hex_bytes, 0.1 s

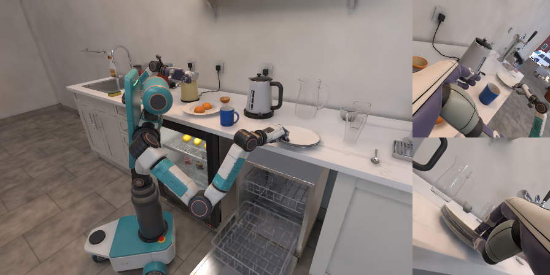R 305 472 848, 59 73 35, 63 -69 36, 0, tips 17 45 119, 22 58 122, 4 58 122, -13 59 118, -28 58 108. L -164 279 1274, 31 33 -89, -94 -3 -34, 93, tips 15 10 122, 21 -103 119, 4 -105 123, -13 -106 119, -28 -102 98. Camera 1232, -2 47 88, 100 5 0

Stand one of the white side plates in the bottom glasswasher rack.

7F87DC7B176C7FB7F1FFF80380D8008008008008057F08058008008008007EF7FF800801800800800800000800800800800800800800800800800800800800800800
